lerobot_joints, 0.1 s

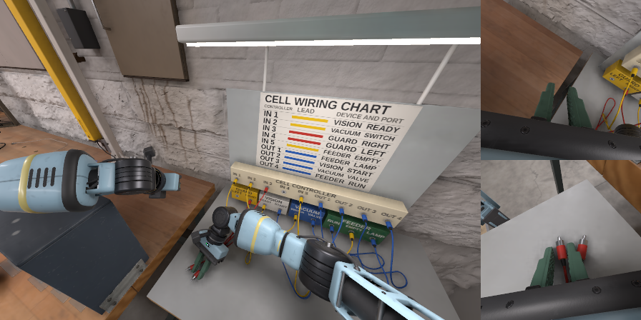R joints 57 -6 -73 54 90 -78 -91, 334 144 17, -52 45 -73, 65 76 1, 21. L joints 108 53 -108 121 49 -66 80, 507 234 254, 66 -1 -75, 0 -100 1, 21. Torso joints 518. Base. Head 0 34. Camera 98 0 641, 83 0 -56, 0 -100 0
{"right_j1.pos": 57.1, "right_j2.pos": -5.7, "right_j3.pos": -73.1, "right_j4.pos": 54.0, "right_j5.pos": 90.1, "right_j6.pos": -78.4, "right_j7.pos": -90.7, "right_grip.pos": 19, "left_j1.pos": 107.6, "left_j2.pos": 53.1, "left_j3.pos": -107.9, "left_j4.pos": 121.2, "left_j5.pos": 48.6, "left_j6.pos": -66.0, "left_j7.pos": 80.4, "left_grip.pos": 19, "t1.pos": 518.0, "forward.pos": 0.0, "left.pos": 0.0, "turn_left.pos": 0.0, "pan.pos": 0.0, "tilt.pos": 34.4}

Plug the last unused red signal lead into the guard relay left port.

{"right_j1.pos": 57.1, "right_j2.pos": -5.9, "right_j3.pos": -73.1, "right_j4.pos": 53.7, "right_j5.pos": 90.1, "right_j6.pos": -78.4, "right_j7.pos": -90.9, "right_grip.pos": 19, "left_j1.pos": 107.6, "left_j2.pos": 53.1, "left_j3.pos": -107.9, "left_j4.pos": 121.2, "left_j5.pos": 48.6, "left_j6.pos": -66.0, "left_j7.pos": 80.4, "left_grip.pos": 19, "t1.pos": 518.0, "forward.pos": 0.0, "left.pos": -0.1, "turn_left.pos": 0.0, "pan.pos": 0.0, "tilt.pos": 34.4}
